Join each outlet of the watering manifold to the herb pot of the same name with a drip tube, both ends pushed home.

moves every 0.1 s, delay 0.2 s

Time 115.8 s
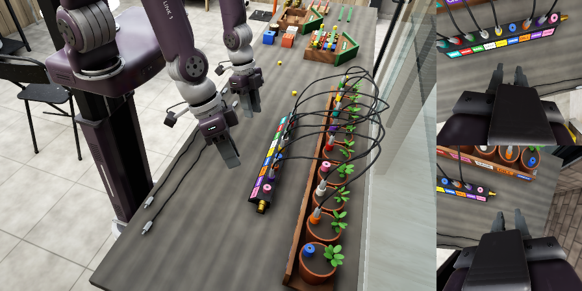C544 R505627372538591481503478402026e454514405 L524647444521595477430498429036e491530480

R461516506494489516500 L491506537513512507500
R466517504494489515500 L493507532514513505500
R469517504494489515500 L492508530514513504500
R473518503494489515500 L492508528514514502500
R476518503494490514500e511514498 L492508525514515501500
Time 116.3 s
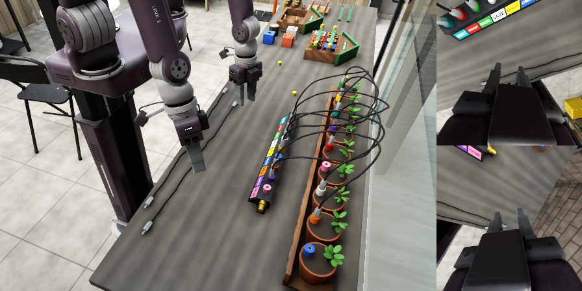C544 R484634375518596477528473408035e451515406 L520650463503600495417500444035e494530486

R479517502493490513500 L493508523514515500500
R482518502494490512500 L494509521513515499500
R483518501494490512500 L494509520513515499500
R482517501494491512500 L493508520513515499500
R483517501494491512500 L493508520513514500500
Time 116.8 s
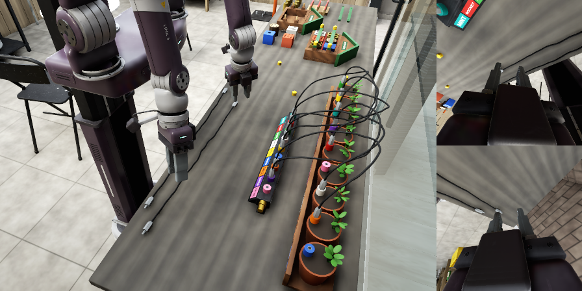C544 R472644375499595468552473419035e455523406 L516654476503598519406509468035e494534483

R483517501494490512500 L494508519513514500500
R483517501494490512500 L495507519513515500500
R484517501494490512500 L494507520513515500500
R483517501494491512500 L494507519513515500500
R483517501494491512500 L495508520513514500500
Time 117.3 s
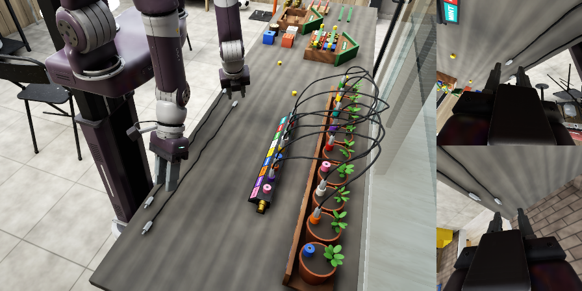C544 R463654375486589456571478433035e462533406 L513659486511591540401513498035e492540478

R484517501494490512500 L495509519513514500500
R486519501494490512500 L495511517513514500500
R489523501494491512500 L496516515513513501500
R492525500495491511500 L498520510512511502500
R495524500496492510500 L499522506510508502500
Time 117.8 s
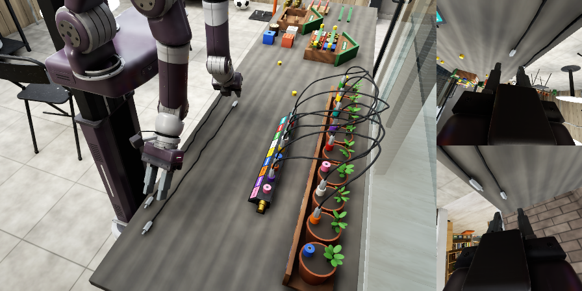C544 R455663375476579444585490449035e470548407 L511664495523580556404509527035e489550473

R497520501497494507500 L499519503508505502500
R499511501498497503500 L498511502504503501500
hold
hold
hold
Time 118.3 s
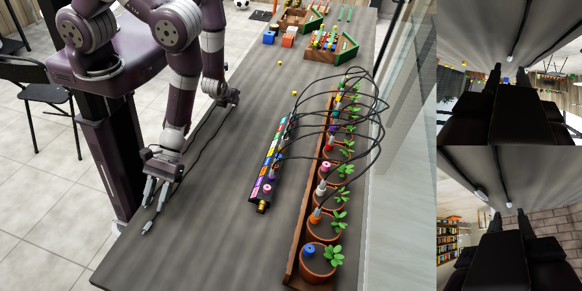C544 R453675374471571435592500460035e476565410 L510673498528570565408500540035e488564467

R495503491500501500489 L504505510499500500489
R491509482 L509510519
R490513481 L509514521
R492514485500501500500 L507515516500501500500
R494514490 L504515512
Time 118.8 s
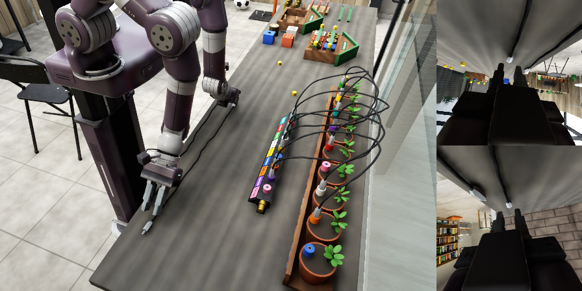C544 R451676371471571435591500459024e474566405 L512675502528571565408500540024e491566469

R496512495500500500500 L502513508
R498507498 L500508504
L500502502
hold
R499499502500500500475 L499499501499500500475
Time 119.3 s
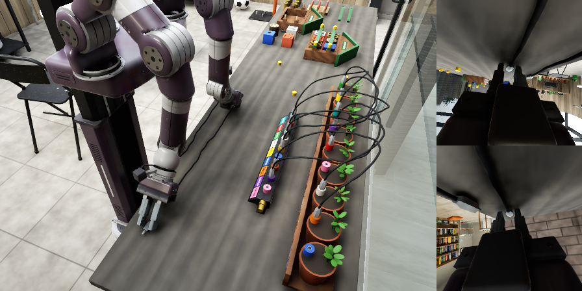C544 R449683365470571436591500458024e472573399 L514682507529571564409500541024e494573472

hold
L499500501500500500500
hold
hold
hold
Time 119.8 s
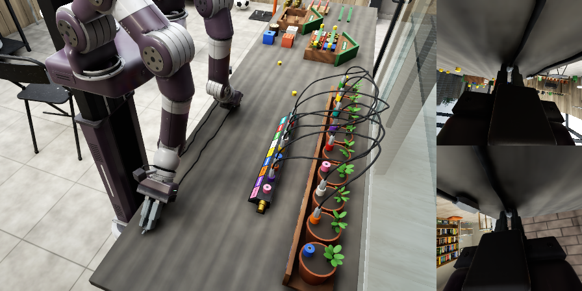C544 R449683366470571436591500458012e472573399 L514682507529571564409500541012e494573472

R501486503502502497500 L499486498497499500500
R503472506504504494500 L498473494493497500500
R506463507507506490500 L498464491491496501500
R509462505509507487500 L500462490490496502500
R510468502511508486500 L503467490491496502500
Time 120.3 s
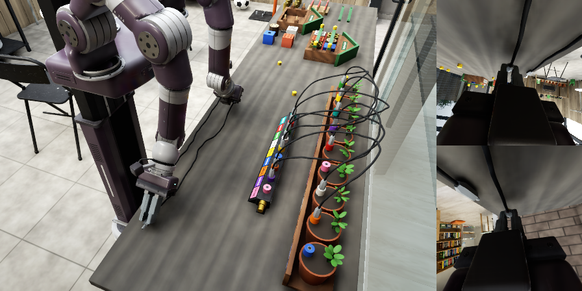C544 R450676367472575440589497455012e470566399 L514675505527575560408503539012e493565474

R512475500512508487500 L506474490492497502500
R513478498512508487500 L508478489492497502500
R514478498512508486500 L507478490492497502500
R513478499511507486500 L507478491492498502500
R513478499511507486500 L506478491492498502500
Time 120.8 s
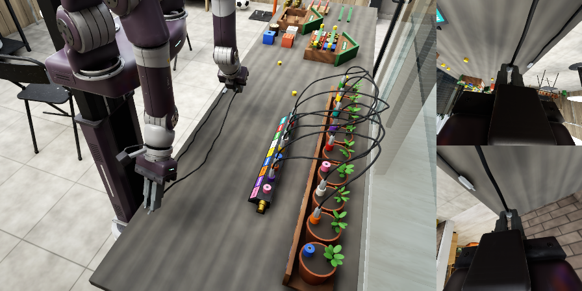C544 R456662367486591460580487441012e460542397 L517661499521585548406505533012e493545480

R513478499512507485500 L506478491492497503500
R513478499512508485500 L507478490492497503500
R514477499512508486500 L508479490492497502500
R514477498512507486500 L507479490493497502500
R514477498512507486500 L507478490493498502500
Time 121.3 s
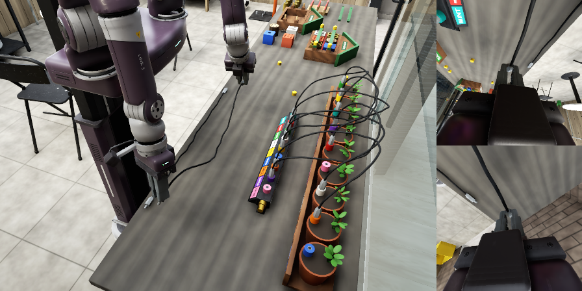C544 R464651367506598481566481427012e448528395 L520649494516592536404506528012e494532486

R514477499511507486500 L506478490492498502500
R513477499511507486500e487491497 L506478491492497502500
R513477499512507486500e487493496 L507478491492497503500e499489505
R514476499512507486500e493496497 L507478491492498503500e496485512
R515476498511508486500 L507478490492498502500
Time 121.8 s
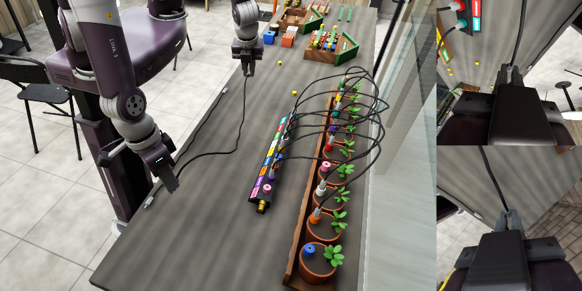C544 R472638365530595499551484416012e442520391 L524638488511597523403506522012e493521491

R514475498511508485500 L507478490492498502500
R514475498512507485500 L507477491492497502500
R515476499512507485500 L507478489491497502500
R517476500511508486500 L509479485490497502500
R522477503511508486500 L514480477489495502500
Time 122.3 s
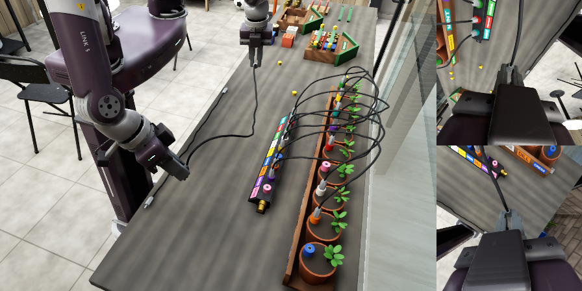C544 R480626364554583513535492407012e437517389 L528626482506599509402505517012e491513497

R526479505510508486500 L518482470487494502500
R531484510508509489500 L523487460485493501500
R534491514506508492500 L527493452484491500500
R533498518504506495500 L527500449484491499500
R531504519501505498500 L527505449485491499500
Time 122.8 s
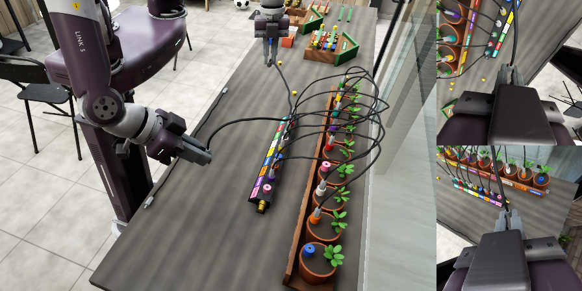C544 R494616366572567517519503402012e437517388 L538618466504599487400505505012e492511498

R529509520499504501500 L527509450486491498500
R528512521497503504500 L526511450487491498500
R527514522496502505500 L525513451487491497500
R526516523496502506500 L525514451487491497500
R526517523496502506500 L525515451488492497500
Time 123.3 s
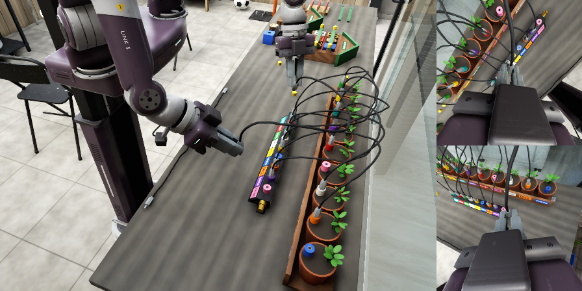C544 R510620376573567511512503401012e447519394 L553622439510593465401506488012e502522489

R526517522495502506500 L526515452488492498500
R526520522496502506500 L525517452487491498500
R524525521497502505500 L524519454487491498500
R519531518498503503500 L519520463488492498500
R513536513499503501500 L513521474490494498500
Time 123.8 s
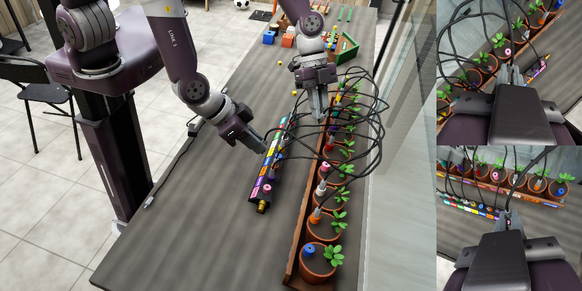C544 R525630387566575503508498400012e459523402 L567630413520583448404505471012e510540478

R508538509500503498500 L507520484492495499500
R503538506501502497500 L503520492493496499500
R500538503502502497500 L501520497494497499500
R499538502502503497500 L499520500495498500500
R499535501502503496500 L499517501496499500500
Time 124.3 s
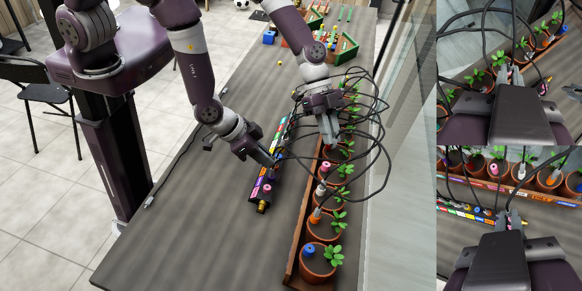C544 R531649392567574500503498400012e468539404 L573641402527574438407502462012e512558473

R498529502501502497500 L499514502496499500500
R498517502 L499507502
hold
hold
hold
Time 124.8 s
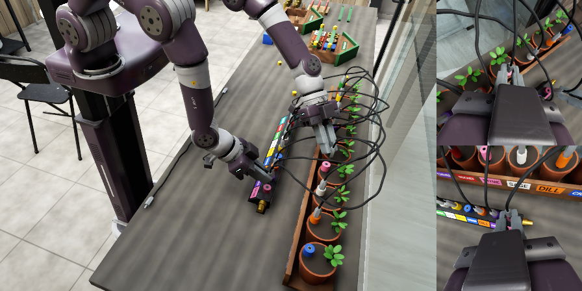C544 R531663392571571500499500400012e472555401 L574648402528570434408499460012e512568474

L499499501
L499500501
hold
hold
R499505501 L498504500
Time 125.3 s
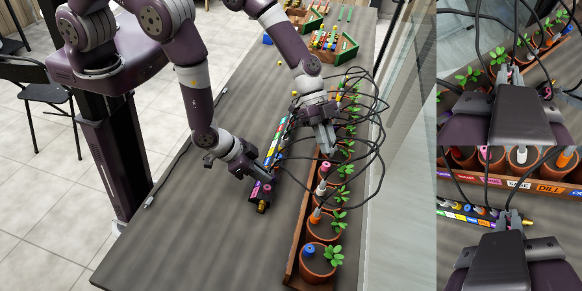C544 R530663392570571500499500400012e472555401 L573648402528570434408499460012e512568474

R499510502 L497510498
R499511502 L497511498
R500508501 L498508500
R499507501 L498507502
R499505501 L499506502e501506498
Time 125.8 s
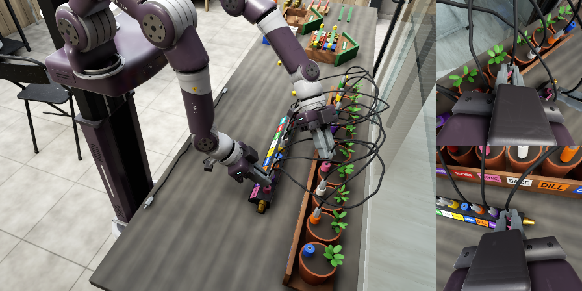C544 R531667392570571500499501400012e473558401 L573652401528570435408499460012e512571474

R499503501 L499503501e502503498
L499502501e501502498
Le500502499
hold
hold
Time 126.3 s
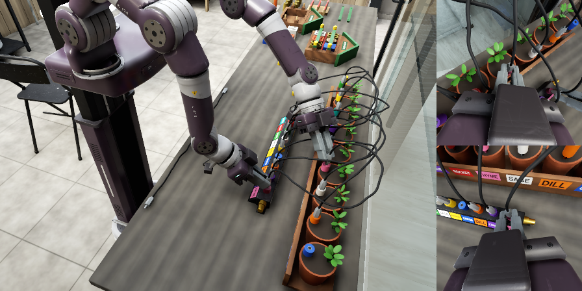C544 R530669392571571500499500400012e474561400 L573654401528570434408500460012e512573474

R499503501500500500500 L499505501
R499506501 L499508501
R499508501 L499510501
R499509501 L499512502
R499510501 L499514502
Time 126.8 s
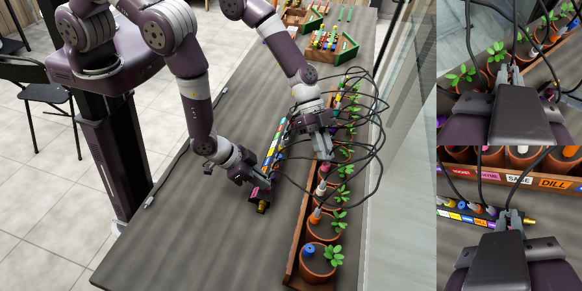C544 R530670392571570499499500400012e474562400 L573654401528569434408500460012e512574474

R499512501 L499516502
R499514500 L499518502
R499515500 L499520502
R499516500 L499522502
R499514501 L499521502
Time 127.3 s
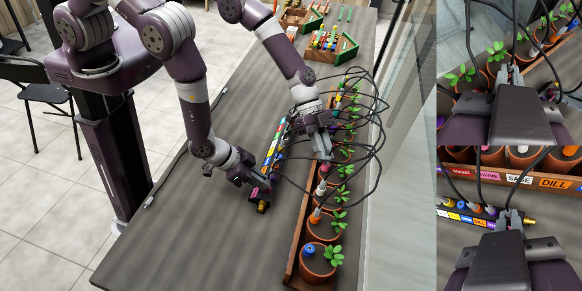C544 R530671392573568499499500400012e474564400 L573655401529567432408500461012e512577474

R499513501 L499519502
R499511501 L499516502
R499508501 L499512501
R499504501 L499506501
R500500501 L499502501
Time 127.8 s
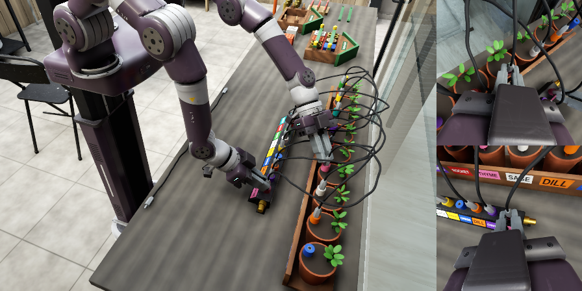C544 R530672392573568499499500400012e474565400 L573656401529567432408500461012e512579474

R500498501 L499499501
R499497501 L499498501
hold
hold
R499497501500500500512 L499498501500499500512
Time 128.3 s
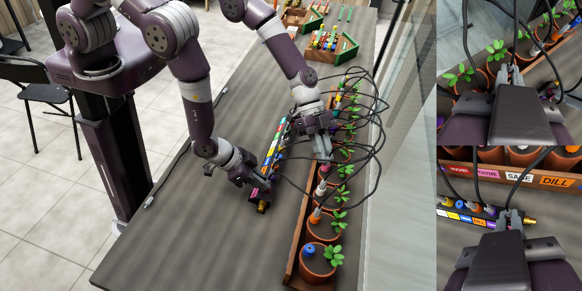C544 R530672392571571500499501400012e474563400 L573656401528570434408499461012e512575474

hold
hold
hold
R498498501 L499498502
R491489501499499501500 L496489509502501500500
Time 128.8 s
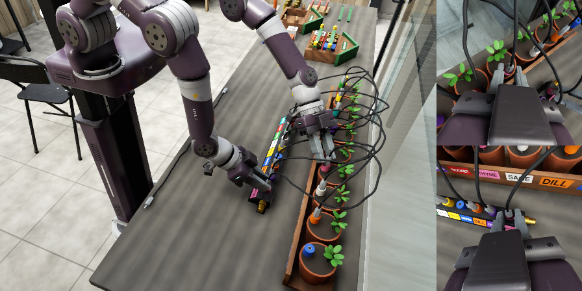C544 R530671392571571500499501400024e474562400 L573655401528570434408499460024e512575474

R483478501498498502500 L493477517503501500500
R478469502497497504500 L489464525505502500500
R476465502497496506500 L486457531506503500500
R478468502496495507500 L486455534508503500500
R482473502495494508500 L485457535511503501500
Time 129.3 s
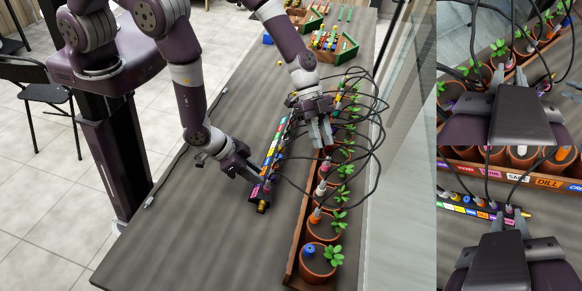C544 R523661392568574500503498400024e470553400 L570645408527573438408501462024e510563477

R482477502496491510500 L481464537514503502500
R479479503497488510500 L475473540517502503500
R477483505500485510500 L470487540519500505500
R475487507502484510500 L466497539519499505500
R473491506502484510500 L466504539520499505500
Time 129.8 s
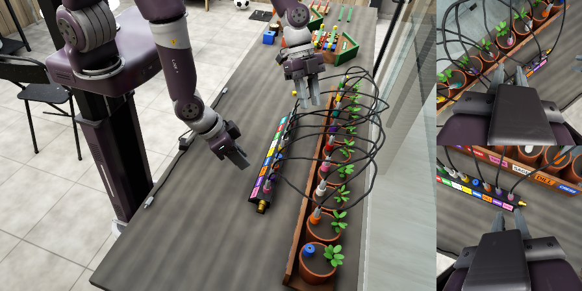C544 R513648393555583505519493402024e463535402 L559626427523586455406507466024e504534483

R472493506501483510500 L466506540520500506500
R472495507500483511500 L466508543520500505500
R471497506499484511500 L465509544520501505500
R469498506497485511500 L465510545520502504500
R468500505494486512511 L466512547521503504511
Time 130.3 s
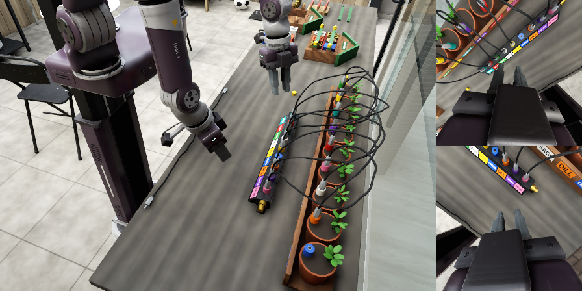C544 R499644396536591520548501412024e462525397 L541629447514598487406510468024e498521484

R468504504492486513500 L467514548520505503500
R469506503491487513500 L469515548518506503500
R470508503489488512500 L471517547517507503500
R471510503487489511500 L474518545516508502500
R471512502486491511500 L476518543515509502500
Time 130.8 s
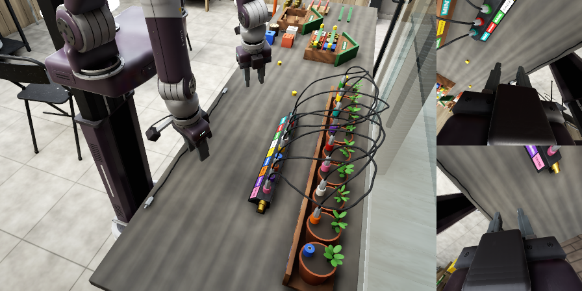C544 R483645397511598514567503426035e464520397 L524636471509598519403513480035e493520483

R472513501485492511500 L478519541513509502500
R474514500484492510500 L481520539512509501500
R475515500483493509500 L482520538511510501500
R476516500483493509500 L483520536510511501500
R477515500483493508500e525527520 L484520536509511501500
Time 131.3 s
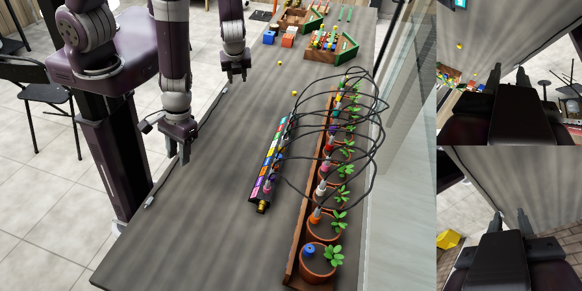C544 R469652397492599488579499438035e469524404 L513647492511591541401512499035e493527481

R477515500483493508500 L485520535509510501500
R478515500483494509500 L486520534509510501500e502526496
R478515500484494509500 L486520534509510501500
R478516501484493509500 L485521533510510501500
R482519500485492509500 L488523527510509500500
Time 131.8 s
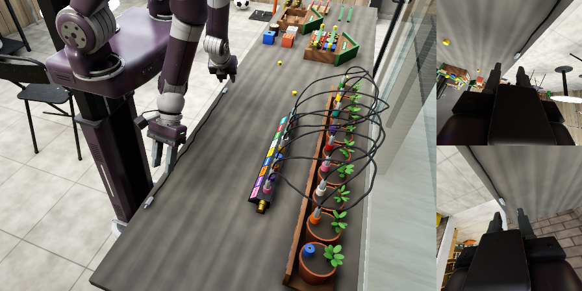C544 R457660396481588457586494449035e481539416 L505658510518583553402508520035e493539480

R486523500488492510500 L491527521511508500500
R492525500491494509500 L495526513510506500500
R496523499494495507500 L498523506508504500500
R498514500497497504500 L499513502505502500500
L498504500
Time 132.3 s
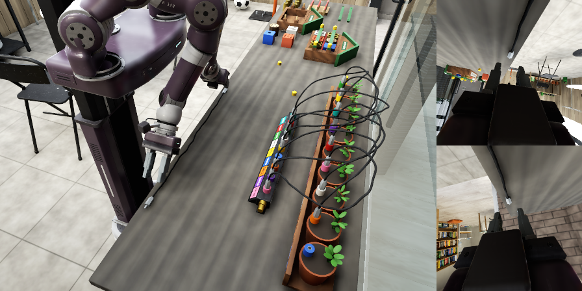C544 R450672395475572436593499462035e490564433 L501671521525572564406502535035e493559475

hold
hold
R496504490500500500489 L504505510499501501489
R493510480 L508510518
R492513478501500499500 L507513520
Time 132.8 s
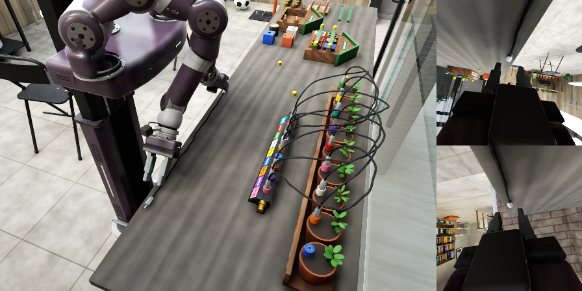C544 R449674395474571434593500464033e491569436 L501673522526570566407501536035e492565473

R493514482 L506514516
R495514488 L503515511
R496513493 L501513507
R498508497 L501508504
hold
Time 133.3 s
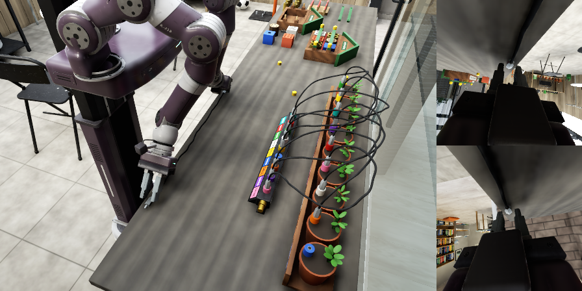C544 R446682386474571435593500464024e489576420 L504681530526571566407500537024e499572482

hold
R499499501500500500475 L499499500499500500475
hold
hold
hold
